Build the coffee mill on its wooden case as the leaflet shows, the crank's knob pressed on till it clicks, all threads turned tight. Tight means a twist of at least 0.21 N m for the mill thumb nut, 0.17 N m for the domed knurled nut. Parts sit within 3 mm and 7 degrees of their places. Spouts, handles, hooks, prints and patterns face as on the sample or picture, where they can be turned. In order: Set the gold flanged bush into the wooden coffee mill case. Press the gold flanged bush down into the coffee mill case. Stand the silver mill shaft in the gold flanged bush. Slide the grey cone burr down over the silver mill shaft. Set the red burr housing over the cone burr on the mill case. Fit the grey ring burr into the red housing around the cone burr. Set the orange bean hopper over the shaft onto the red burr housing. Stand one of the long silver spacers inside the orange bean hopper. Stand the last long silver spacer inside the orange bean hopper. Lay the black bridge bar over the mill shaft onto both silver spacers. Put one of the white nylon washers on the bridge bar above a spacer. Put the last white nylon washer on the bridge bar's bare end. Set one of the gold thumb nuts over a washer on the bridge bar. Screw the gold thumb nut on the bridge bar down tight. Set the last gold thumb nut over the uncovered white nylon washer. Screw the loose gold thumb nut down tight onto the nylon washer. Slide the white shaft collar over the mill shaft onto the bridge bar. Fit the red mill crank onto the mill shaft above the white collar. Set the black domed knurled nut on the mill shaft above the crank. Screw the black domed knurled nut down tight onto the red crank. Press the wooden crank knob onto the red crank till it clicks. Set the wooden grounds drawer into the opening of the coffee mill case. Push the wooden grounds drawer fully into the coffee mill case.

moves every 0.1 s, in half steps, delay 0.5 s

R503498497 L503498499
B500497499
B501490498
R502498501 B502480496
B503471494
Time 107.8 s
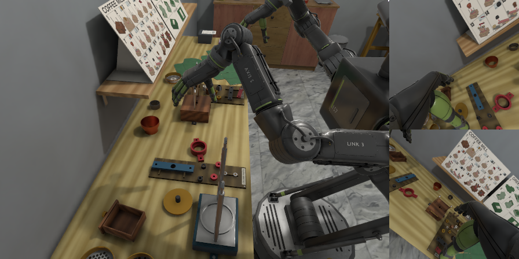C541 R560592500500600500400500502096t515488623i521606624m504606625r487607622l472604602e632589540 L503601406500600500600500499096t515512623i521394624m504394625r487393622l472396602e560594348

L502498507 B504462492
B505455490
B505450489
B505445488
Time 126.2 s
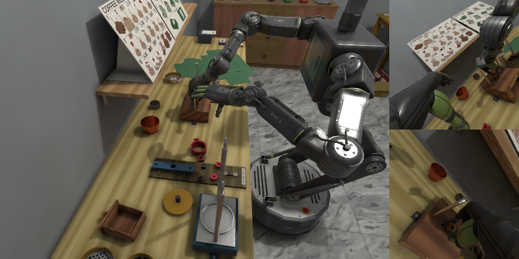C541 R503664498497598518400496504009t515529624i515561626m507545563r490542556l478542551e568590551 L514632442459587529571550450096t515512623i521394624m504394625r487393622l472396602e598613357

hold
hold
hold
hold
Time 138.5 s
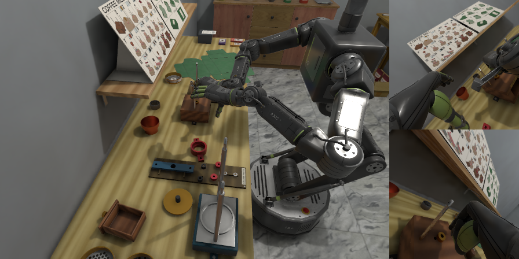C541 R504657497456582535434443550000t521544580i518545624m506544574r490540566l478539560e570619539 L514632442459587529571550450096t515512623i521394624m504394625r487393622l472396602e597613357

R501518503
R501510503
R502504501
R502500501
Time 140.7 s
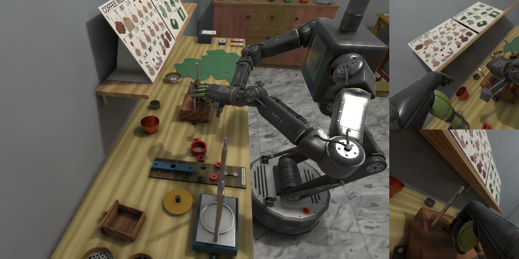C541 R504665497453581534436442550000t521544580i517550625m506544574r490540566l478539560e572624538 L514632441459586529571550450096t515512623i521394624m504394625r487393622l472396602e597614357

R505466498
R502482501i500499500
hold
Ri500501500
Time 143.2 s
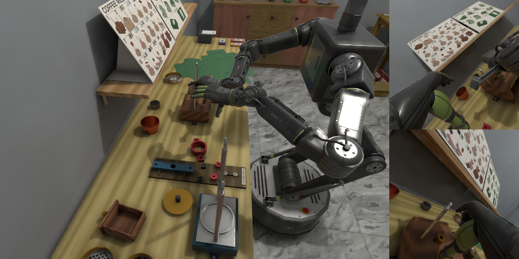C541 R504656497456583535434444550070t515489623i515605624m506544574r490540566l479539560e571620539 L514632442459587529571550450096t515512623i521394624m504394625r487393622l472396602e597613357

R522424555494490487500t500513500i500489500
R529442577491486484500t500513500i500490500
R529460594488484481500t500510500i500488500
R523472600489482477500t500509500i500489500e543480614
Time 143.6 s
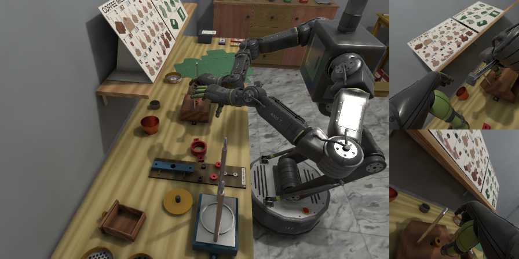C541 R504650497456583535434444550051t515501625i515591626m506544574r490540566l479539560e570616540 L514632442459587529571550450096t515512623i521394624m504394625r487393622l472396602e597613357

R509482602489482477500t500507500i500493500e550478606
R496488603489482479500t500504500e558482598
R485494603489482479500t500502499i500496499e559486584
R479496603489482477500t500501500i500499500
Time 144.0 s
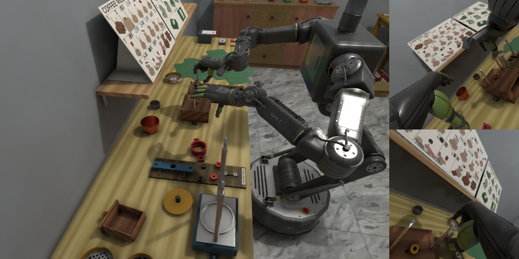C541 R509636508462588528426452547029t515516625i515578626m506544574r490540566l479539560e571608557 L514632442459586529571550450096t515512623i521394624m504394625r487393622l472396602e597613357

R477498602489482477500t500501500
R478498601489482479500
R479500597488484481500
R481506587489486483500
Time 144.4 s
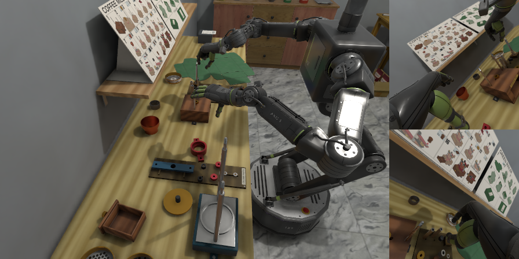C541 R511632530475595516413471539015t515525625i515568626m506543574r490540566l479539560e582604580 L514632442459587529571550450096t515512623i521394624m504394625r487393622l472396602e598613357

R488520555495490490500
R495528524500496496500
R502518507501498498500
hold
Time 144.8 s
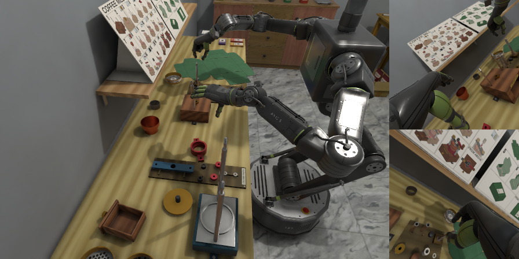C541 R506632551491599505405490529013t515527625i515567626m506543574r490540566l479539560e592602593 L514632442459587529571550450096t515512623i521394624m504394625r487393622l472396602e598613357

hold
hold
R501516498500502500500
R502536494e499512497
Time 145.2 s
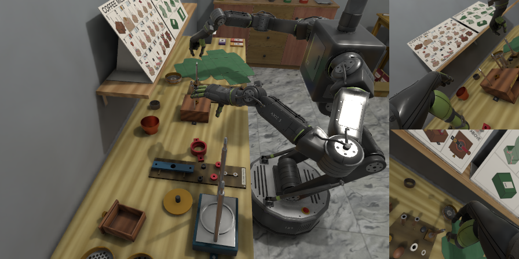C541 R503636564500600500402500522013t515527625i515567626m506543574r490540566l479539560e595602595 L514632442459587529571550450096t515512623i521394624m504394625r487393622l472396602e598613357

R501546496500502500500e501514498
R502544501e503518499
R502540501e504518500
R503534499e503514499
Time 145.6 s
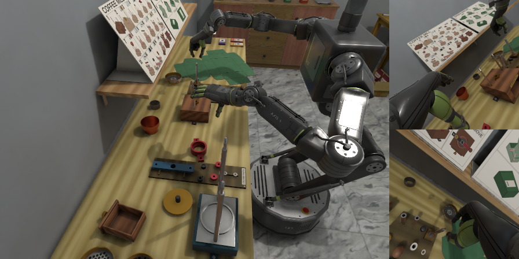C541 R503637564500600500402500522013t515527625i515567626m506543574r490540566l479539560e595603595 L514632442459587529571550450096t515512623i521394624m504394625r487393622l472396602e598613357

R502516501
hold
R502498501
Rt500505500i500493500
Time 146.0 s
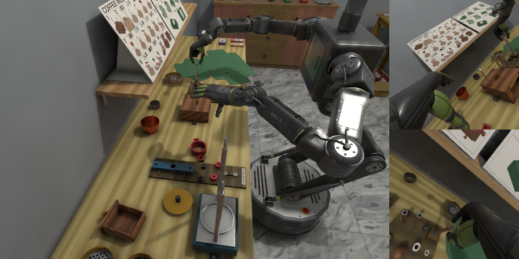C541 R503647564500600500403500523013t515527625i515567626m506543574r490540566l479539560e595606595 L514632442459587529571550450096t515512623i521394624m504394625r487393622l472396602e598613357

hold
R503498499t500505500i501493500
Rt500505500i501493500
Rt500505500i501493500
Rt500505500i501492499
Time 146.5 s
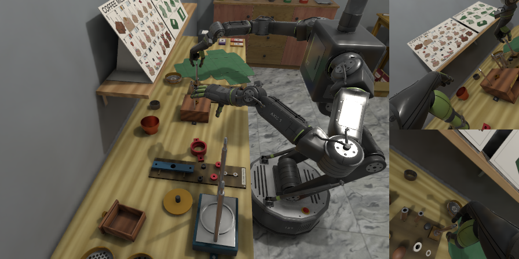C541 R503651564500600500403500523013t515527625i515567626m506543574r490540566l479539560e596608595 L514632442459587529571550450096t515512623i521394624m504394625r487393622l472396602e598613357

Rt500503499i500495498
Rt501508497i501491496m500500498r500500498l500500498
Rt501513495i502488495m500500497r500500497l501500497
Rm500500497r500500497
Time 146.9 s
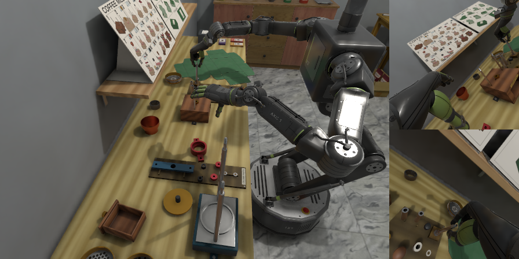C541 R503651564500600500403500523003t515533625i516559626m506543574r490540566l479539560e596608595 L514632442459587529571550450096t515512623i521394624m504394625r487393622l472396602e598613357

Ri502488496m500500497r500500497l501501497
Rm500500497r500500497
Rm500500497r500500497l500500498
Rm500500497r500500497l500500498
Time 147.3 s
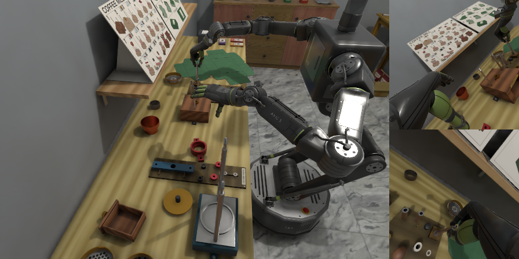C541 R503651564500600500403500523001t515534625i516555626m506544574r490540566l479539559e596608595 L514632442459587529571550450096t515512623i521394624m504394625r487393622l472396602e598613357

hold
Rm500500497r500501497l500501498
hold
Rm500500497l500501498
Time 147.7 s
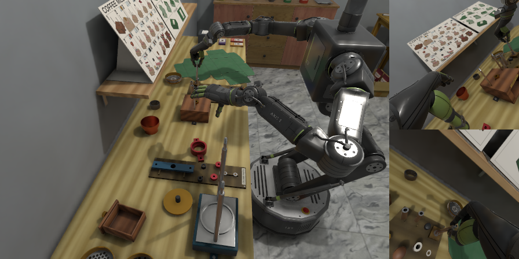C541 R503651564500600500403500523000t515535624i516556626m506544570r490540561l479540556e596608595 L514632442459587529571550450096t515512623i521394624m504394625r487393622l472396602e598613357

R503496499t502512496m500501498r499501499
hold
hold
R502496501m500500499r500501499l500501499
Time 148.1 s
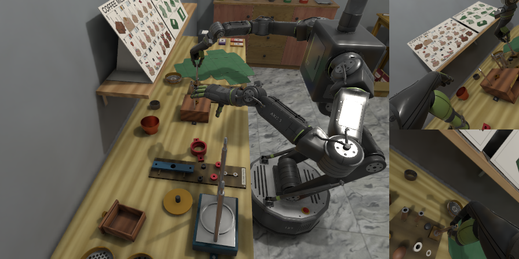C541 R503651564500600500403500523000t515535624i516555626m506544566r490541558l479540553e596608595 L514632442459587529571550450096t515512623i521394624m504394625r487393622l472396602e598613357

hold
R502484501
R502464501
R507448488
R517438466
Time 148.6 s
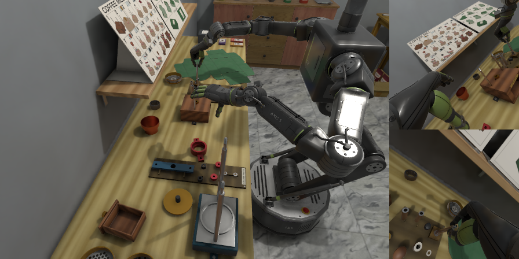C541 R503651563500600500403500523001t515535624i516555626m506545563r490542557l478541551e596608595 L514632442459587529571550450096t515512623i521394624m504394625r487393622l472396602e598613357

R527442439
R534456419
R540466408e475486480
R541470406e472482477
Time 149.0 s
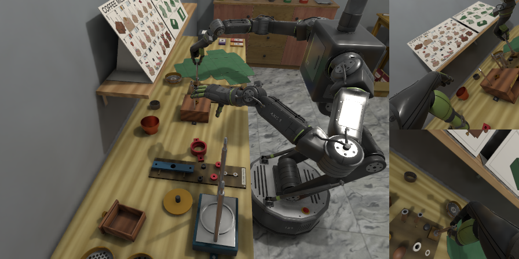C541 R503646563500600500403500523000t515535624i516556626m506545563r490543556l478542551e596607595 L514632442459587529571550450096t515512623i521394624m504394625r487393622l472396602e598613357

R541470406
R539470406
R529470404
R511474402
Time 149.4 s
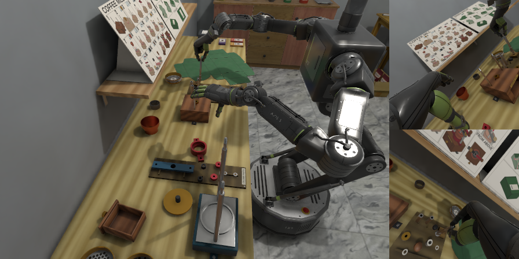C541 R509636549500600500403500523000t515535624i516555626m506545563r490543556l478542551e593603593 L514632442459587529571550450096t515512623i521394624m504394625r487393622l472396602e598613357

R485480403498500499500
R459488410
R444496420e455486413
R439502428500500500500e463484416
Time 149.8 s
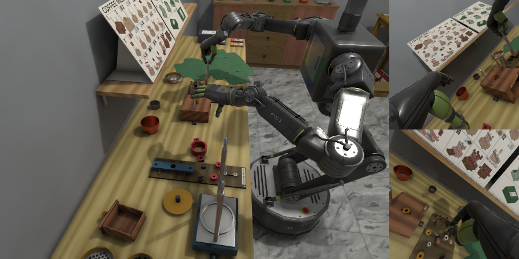C541 R518630528500600500403500523000t515535624i516555626m506545563r490543556l478542551e586600587 L514632442459587529571550450096t515512623i521394624m504394625r487393622l472396602e598613357

R449512447
R474526473
R490520492
R499514502
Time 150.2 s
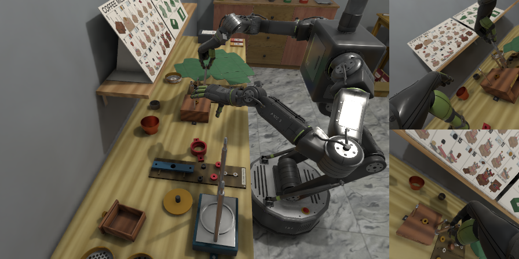C541 R513627507500600500403500523000t515535624i516555626m506545563r490543556l478542551e575598570 L514632442459587529571550450096t515512623i521394624m504394625r487393622l472396602e598613357

R501502503
hold
hold
R504498501498504499500
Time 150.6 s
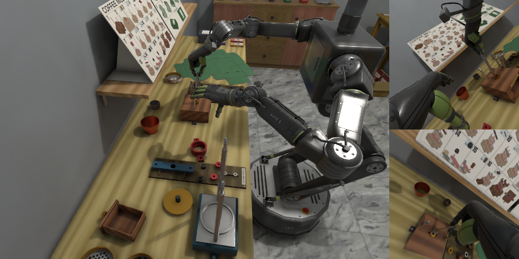C541 R504630497501600501403500523000t515535624i516555626m506545563r490543556l478542551e569597556 L514632441459587529571550450096t515512623i521394624m504394625r487393622l472396602e597614357

R504498501499508497500
R504500501499508497500
R502500501499506497500
R502500501499506497500
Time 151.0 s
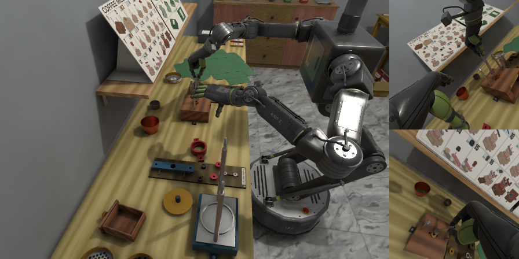C541 R503631497500600500403500523000t515535624i516555626m506545563r490543556l478542551e569598556 L514632442459587529571550450096t515512623i521394624m504394625r487393622l472396602e597614357

R504498501499508497500
hold
R502498501
hold
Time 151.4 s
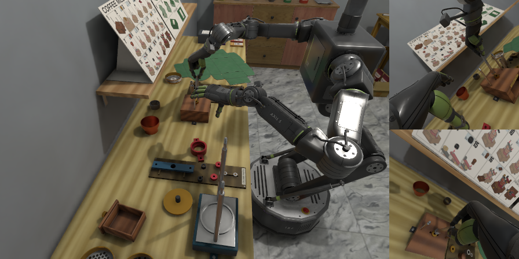C541 R504632497502600499404502528000t515535624i516555626m506545563r490543556l478542551e569598555 L514632442459587529571550450096t515512623i521394624m504394625r487393622l472396602e597614357

hold
hold
hold
R503500503
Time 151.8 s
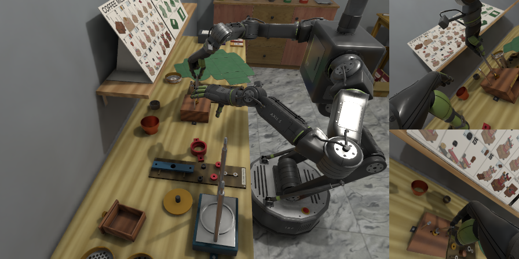C541 R504632496503600499405503532000t515535624i516555626m506545563r490543556l478542551e568598554 L514632442459587529571550450096t515512623i521394624m504394625r487393622l472396602e597614357

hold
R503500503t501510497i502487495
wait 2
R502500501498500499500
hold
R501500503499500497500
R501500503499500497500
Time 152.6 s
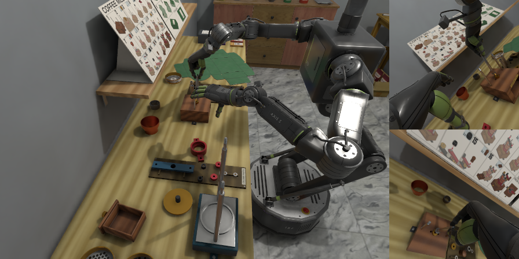C541 R504632497503600499405503531000t515535624i516555626m506545563r490543556l478542551e568598554 L514632442459587529571550450096t515512623i521394624m504394625r487393622l472396602e597614357

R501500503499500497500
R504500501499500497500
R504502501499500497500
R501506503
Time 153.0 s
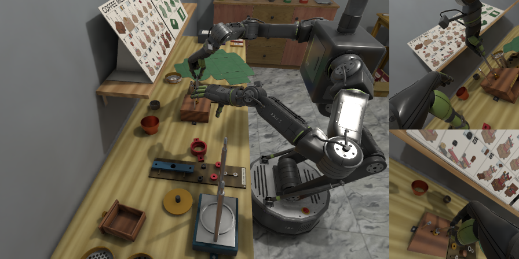C541 R504632496504600498405504531000t515535624i516555626m506545563r490543556l478542551e568598554 L514632442459587529571550450096t515512623i521394624m504394625r487393622l472396602e597614357

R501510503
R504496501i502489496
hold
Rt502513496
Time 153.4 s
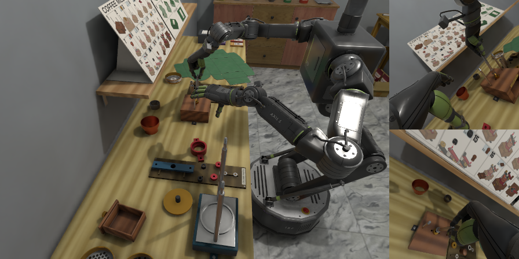C541 R504632497506600497405506531000t515534624i516554626m506545563r490543556l478542551e568598554 L514632442459587529571550450096t515512623i521394624m504394625r487393622l472396602e597614357

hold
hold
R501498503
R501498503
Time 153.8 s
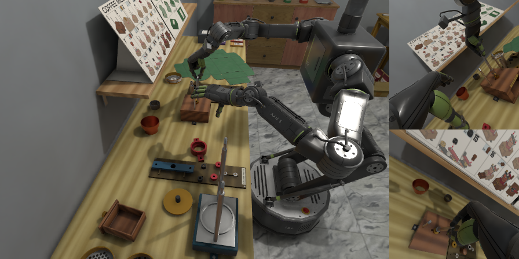C541 R504632497506600497405507531000t515534624i516554625m506545563r490543556l478542551e568598553 L514632442459587529571550450096t515512623i521394624m504394625r487393622l472396602e597614357

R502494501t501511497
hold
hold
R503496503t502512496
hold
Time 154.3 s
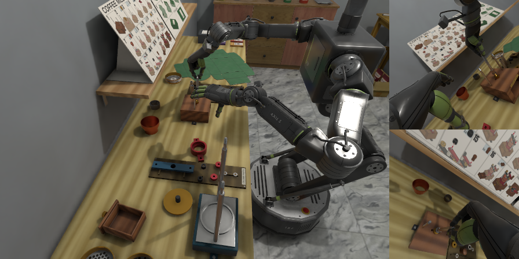C541 R504632497506600497405507531000t515534624i516554626m506545563r490543556l478542551e568598553 L514632442459587529571550450096t515512623i521394624m504394625r487393622l472396602e597614357

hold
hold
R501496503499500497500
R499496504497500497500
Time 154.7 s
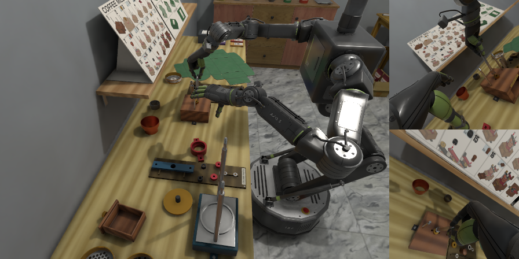C541 R504632496506600497405507531000t515534624i516554626m506545563r490543556l478542551e568598553 L514632442459587529571550450096t515512623i521394624m504394625r487393622l472396602e597614357

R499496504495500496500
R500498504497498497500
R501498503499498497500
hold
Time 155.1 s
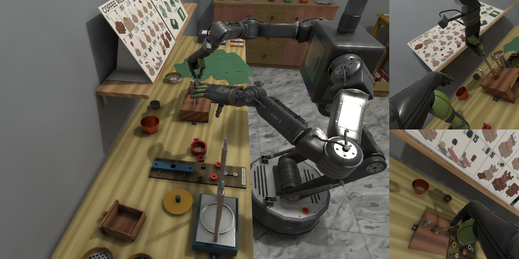C541 R504632497506600497405507531000t516535624i516555626m506545563r490543556l478542551e568598553 L514632442459587529571550450096t515512623i521394624m504394625r487393622l472396602e597614357

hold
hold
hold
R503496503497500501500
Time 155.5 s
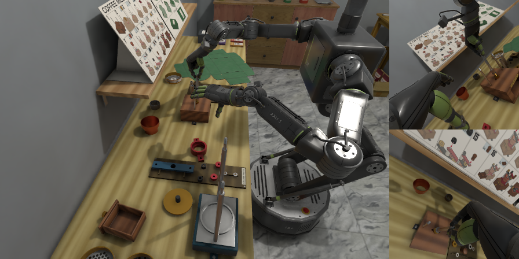C541 R503632497509599495405511531000t516535624i516555626m506545563r490543556l478542551e568598553 L514632442459587529571550450096t515512623i521394624m504394625r487393622l472396602e597614357

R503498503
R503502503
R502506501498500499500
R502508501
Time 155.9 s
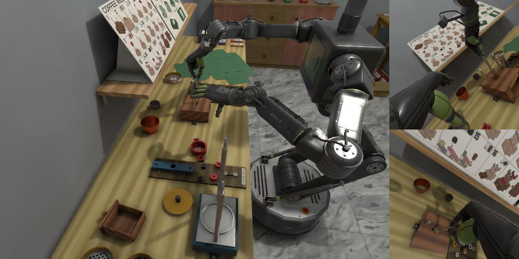C541 R503632497510599495405511530000t516535624i516555626m506545563r490543556l478542551e568598553 L514632442459587529571550450096t515512623i521394624m504394625r487393622l472396602e597614357

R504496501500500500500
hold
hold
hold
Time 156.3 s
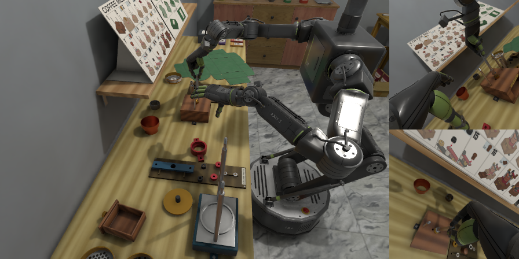C541 R503632497510599494405511530000t516535624i516555626m506545563r490543556l478542551e568599554 L514632442459587529571550450096t515512623i521394624m504394625r487393622l472396602e597614357

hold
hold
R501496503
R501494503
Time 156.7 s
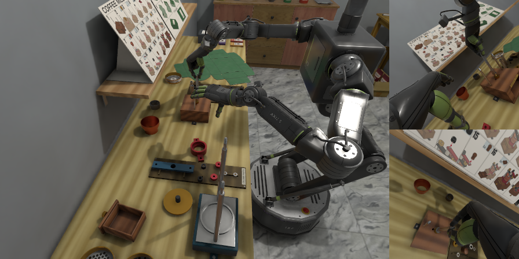C541 R503632497510599493405512530000t516535624i516555626m506545563r490543556l478542551e568599554 L514632442459587529571550450096t515512623i521394624m504394625r487393622l472396602e597614357

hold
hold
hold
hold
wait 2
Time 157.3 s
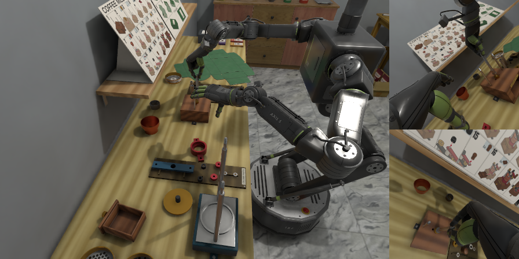C541 R503632497510599493405512530000t516535624i516555626m506545563r490543556l478542551e568599554 L514632442459587529571550450096t515512623i521394624m504394625r487393622l472396602e597614357

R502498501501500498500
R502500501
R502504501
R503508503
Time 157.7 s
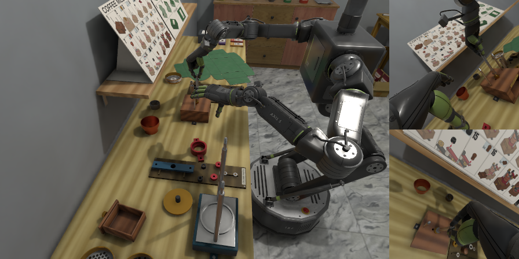C541 R503632497510599493405512530000t516535624i516555626m506545563r490543556l478542551e568599554 L514632442459587529571550450096t515512623i521394624m504394625r487393622l472396602e597614357

R503508503
R501506503
R502506501
R504506501
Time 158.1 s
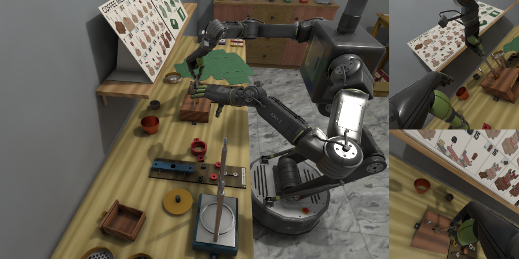C541 R503632497511599494405512530000t516535624i516555626m506545563r490543556l478542551e568598553 L514632442459587529571550450096t515512623i521394624m504394625r487393622l472396602e597614357

R504506501
R501506503
R501506503
hold
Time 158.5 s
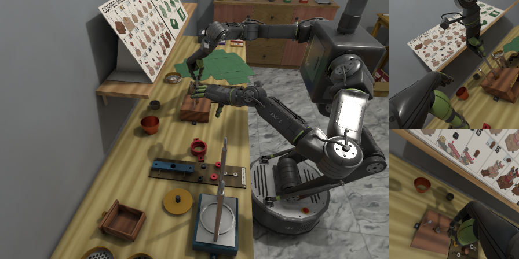C541 R503634497511599494406512530000t516535624i516555626m506545563r490543556l478542551e568600554 L514632442459587529571550450096t515512623i521394624m504394625r487393622l472396602e597614357

Rt501511497
hold
hold
hold
